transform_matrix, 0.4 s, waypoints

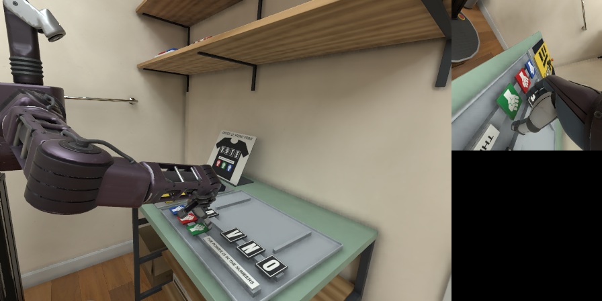R 454 -287 843, 40 2 -92, -6 100 0, 36, tips 12 6 105, 13 72 105, 5 37 62, -8 34 55, -18 33 50. Camera 180 -808 1186, 53 82 -21, 84 -53 6
matrix: -0.916 -0.062 0.397 0.454 -0.058 0.998 0.022 -0.287 -0.398 -0.003 -0.918 0.843; gripper: 0.036; thumb: 0.012 0.006 0.105; index: 0.013 0.072 0.105; middle: 0.005 0.037 0.062; ring: -0.008 0.034 0.055; little: -0.018 0.033 0.050

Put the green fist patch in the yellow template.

matrix: -0.916 -0.062 0.397 0.454 -0.058 0.998 0.022 -0.286 -0.397 -0.003 -0.918 0.826
